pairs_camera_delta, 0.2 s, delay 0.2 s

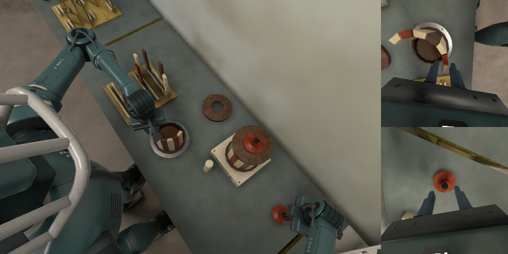R 352 313 741, -2 38 93, -36 86 -36, 47. L -142 9 778, -2 38 93, -97 21 -11, 26. Base. Camera 871, 2 -38 -93

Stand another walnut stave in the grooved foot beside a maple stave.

R: position x=+0 y=+0 z=+0 | L: position x=-6 y=-22 z=-25 rotation rx=+0.1 ry=-0.2 rz=-0.7
